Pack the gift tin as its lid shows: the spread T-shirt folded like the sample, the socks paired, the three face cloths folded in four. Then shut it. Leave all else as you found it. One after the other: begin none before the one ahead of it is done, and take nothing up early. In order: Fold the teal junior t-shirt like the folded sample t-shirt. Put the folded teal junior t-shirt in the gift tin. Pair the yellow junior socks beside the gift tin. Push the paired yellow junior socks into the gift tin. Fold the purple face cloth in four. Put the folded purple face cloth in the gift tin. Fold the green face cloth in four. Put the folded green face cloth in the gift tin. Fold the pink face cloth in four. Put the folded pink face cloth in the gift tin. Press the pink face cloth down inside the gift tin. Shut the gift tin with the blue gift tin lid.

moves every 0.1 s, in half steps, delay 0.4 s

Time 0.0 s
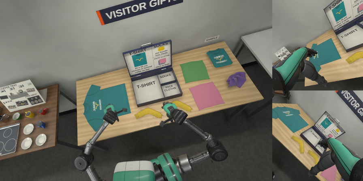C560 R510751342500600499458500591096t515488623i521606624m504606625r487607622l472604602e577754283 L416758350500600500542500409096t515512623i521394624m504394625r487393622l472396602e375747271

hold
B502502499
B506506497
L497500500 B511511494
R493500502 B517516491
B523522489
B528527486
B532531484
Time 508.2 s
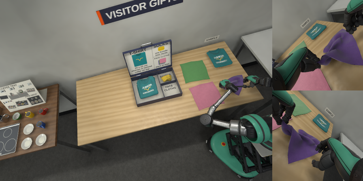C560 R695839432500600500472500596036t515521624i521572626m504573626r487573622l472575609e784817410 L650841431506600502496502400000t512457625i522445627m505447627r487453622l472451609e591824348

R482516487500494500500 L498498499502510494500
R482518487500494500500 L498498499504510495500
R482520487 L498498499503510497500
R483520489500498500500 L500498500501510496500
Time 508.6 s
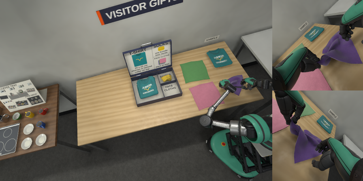C560 R691842429500600500467500595036t515521624i521572626m504573626r487573622l472575609e781819411 L650841431508600503489503401000t512457625i522445627m505446627r487453622l472451609e590823346

R485522490499498502500 L499498502501512496500
R486524491502498501500 L497500500502512494500
R486526491502498501500 L498500499502510494500
R488522493500498500500 L498498499503508497500
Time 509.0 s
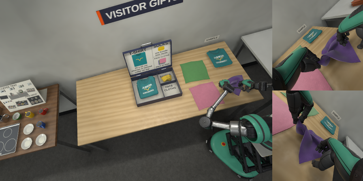C560 R687846427500600500464500593036t515521624i521572626m504573626r487573622l472575609e778821411 L650841431511599504482506402000t512457625i522445627m505446627r487453622l472451609e589823343

R490520494 L500498500501506498500
R493514496500498500500e499500502 L500500500501506498500
R495510496
R498504499
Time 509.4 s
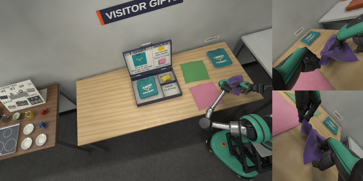C560 R684852425500600500463500593036t515521624i521572626m504573626r487573622l472575609e777824410 L650841431516599504474508404000t512457625i522445627m505446627r487453622l472451609e588822341

hold
hold
hold
hold
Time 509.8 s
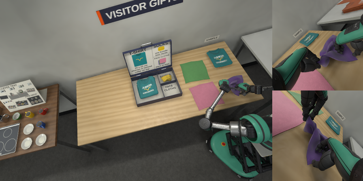C560 R682854424500600500462500592036t515521624i521572626m504573626r487573622l472575609e776824410 L650841431516599504471509405000t512457625i522445627m505446627r487453622l472451609e588822341

hold
hold
L500498500500502500500
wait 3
R497500497
R495502496
R494504495
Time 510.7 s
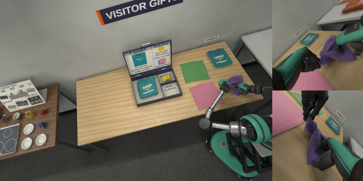C560 R682854424500600500462500592036t515521624i521572626m504573626r487573622l472575609e776824410 L650841431517599504471509405000t512457625i522445627m505446627r487453622l472451609e588822341

R494506495
hold
R498500499
hold
hold
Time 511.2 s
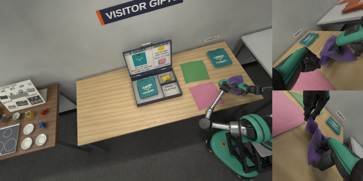C560 R681855423500600500462500592036t515521624i521572626m504573626r487573622l472575609e775824410 L650841431517599504471509405000t512457625i522445627m505446627r487453622l472451609e588822341

R500504500
R500510500
R500514500
R501512498
R501508498
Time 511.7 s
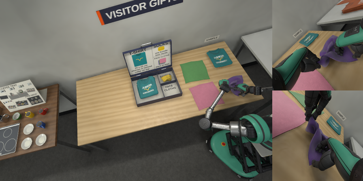C560 R681855423500600500462500592036t515521624i521572626m504573626r487573622l472575609e775825410 L650841431517599504471509405000t512457625i522445627m505446627r487453622l472451609e588822341

R501508498
L500500500
hold
hold
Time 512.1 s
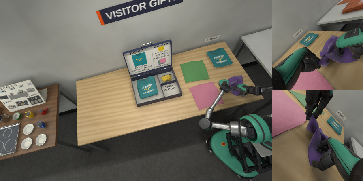C560 R681857423500600501462499592036t515521624i521572625m504572625r487573622l472575609e775825410 L650841431517599504471509405000t512457625i522445627m505446627r487453622l472451609e588822341

R501506498t500500501
R501504498
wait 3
Rt500506500i500495500m500495500r500495500l500494500
hold
Rt500507499i500494500m500495500r500495500l500495500
Rt500507499i500494500m500495500r500495500l501495500
Ri500494500m500495500r500495500l500495500
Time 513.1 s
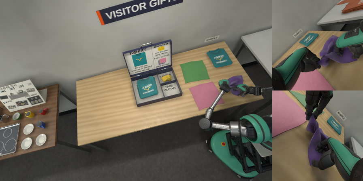C560 R681857423500600500462500592035t515522625i521572626m504572625r487572622l472573609e775825410 L650841431517599504471509405000t512457625i522445627m505446627r487453622l472451609e588822341

Rt500504500i500494500m500495500r500495500l500495500
Rt500503500i500494500m500495500r500495500l500495500
Rt500504500i500494500m500495500r500495500l500495500
Rt500504500i500493500m500495500r500495500l500495500
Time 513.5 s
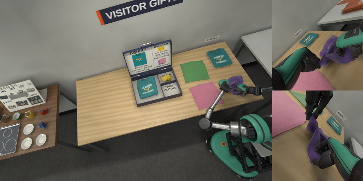C560 R681857423500600500462500592020t515530624i521564626m504565625r487565622l472566609e775825410 L650841431517599504471509405000t512457625i522445627m505446627r487453622l472451609e588822341

Rt500505500i500493499m500495500r500494500l500495500
Rt500505500i500493499m500495500r500494500l500495500
Rt500505500i500493499m500495500r500494500l500495500
Rt500507500m500495500r500494500l500495500
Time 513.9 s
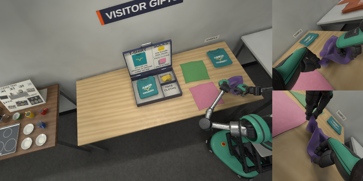C560 R681857423500600500462499592010t515533624i521558626m504559625r487559622l472560609e775825410 L650841431517599504471509405000t512457625i522446627m505446627r487453622l472451609e588822341

Rt500503499i500493498m500494499r500494500l501495500
Ri500497499m500493499l501496500
Rm500493499
R501506498t501518495i499491497m501496498
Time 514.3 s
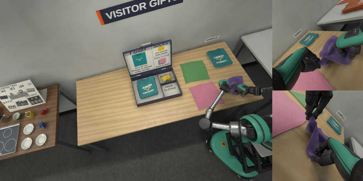C560 R681857423500600500462499592004t515535626i521553626m504554626r487551622l472553609e775825410 L650841431517599504471509405000t512457625i522446627m505446627r487453622l472451609e588822341

Rt503530489i498486494m501495496
Rt504539483i498481491m501493494
Rt504537483
Rm501491495
